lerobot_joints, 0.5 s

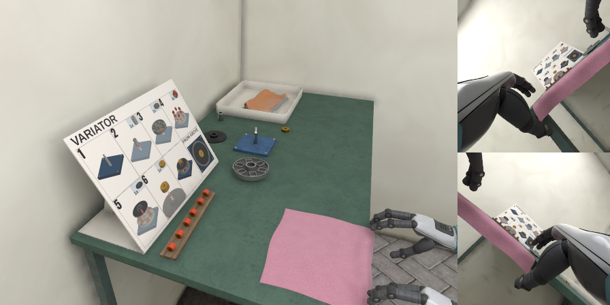R joints 41 31 -73 126 -51 -80 79, 526 -90 0, 77 0 -64, 64 0 77, 78, tips 15 0 125, 21 93 126, 4 94 126. L joints 43 36 -74 128 -49 -80 81, 527 111 0, 77 0 -64, -64 0 -77, 78, tips 15 -1 125, 21 -93 125, 4 -93 125. Torso joints 159. Base. Camera 668 564 565, 32 -80 -50, -93 -36 0
{"right_j1.pos": 41.4, "right_j2.pos": 31.5, "right_j3.pos": -72.6, "right_j4.pos": 125.6, "right_j5.pos": -51.2, "right_j6.pos": -80.3, "right_j7.pos": 78.6, "right_grip.pos": 81, "right_thumb_x.pos": 15.1, "right_thumb_y.pos": 0.3, "right_thumb_z.pos": 124.5, "right_index_x.pos": 21.1, "right_index_y.pos": 93.2, "right_index_z.pos": 125.7, "right_middle_x.pos": 4.2, "right_middle_y.pos": 93.7, "right_middle_z.pos": 125.7, "left_j1.pos": 43.1, "left_j2.pos": 36.3, "left_j3.pos": -73.6, "left_j4.pos": 127.6, "left_j5.pos": -49.2, "left_j6.pos": -80.1, "left_j7.pos": 81.3, "left_grip.pos": 81, "left_thumb_x.pos": 15.1, "left_thumb_y.pos": -0.7, "left_thumb_z.pos": 124.6, "left_index_x.pos": 21.1, "left_index_y.pos": -93.3, "left_index_z.pos": 125.2, "left_middle_x.pos": 4.3, "left_middle_y.pos": -93.2, "left_middle_z.pos": 125.4, "t1.pos": 159.5, "forward.pos": 0.0, "left.pos": 0.0, "turn_left.pos": 0.0}

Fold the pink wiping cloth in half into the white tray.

{"right_j1.pos": 40.0, "right_j2.pos": 30.5, "right_j3.pos": -76.1, "right_j4.pos": 112.9, "right_j5.pos": -73.9, "right_j6.pos": -76.4, "right_j7.pos": 94.7, "right_grip.pos": 82, "right_thumb_x.pos": 14.8, "right_thumb_y.pos": 0.1, "right_thumb_z.pos": 124.5, "right_index_x.pos": 21.1, "right_index_y.pos": 93.0, "right_index_z.pos": 125.7, "right_middle_x.pos": 4.1, "right_middle_y.pos": 93.6, "right_middle_z.pos": 125.7, "left_j1.pos": 41.8, "left_j2.pos": 34.9, "left_j3.pos": -78.1, "left_j4.pos": 114.5, "left_j5.pos": -72.9, "left_j6.pos": -77.4, "left_j7.pos": 97.4, "left_grip.pos": 81, "left_thumb_x.pos": 14.5, "left_thumb_y.pos": -0.6, "left_thumb_z.pos": 124.5, "left_index_x.pos": 21.1, "left_index_y.pos": -93.3, "left_index_z.pos": 125.7, "left_middle_x.pos": 4.2, "left_middle_y.pos": -93.1, "left_middle_z.pos": 125.5, "t1.pos": 159.8, "forward.pos": 0.0, "left.pos": 0.0, "turn_left.pos": 0.0}
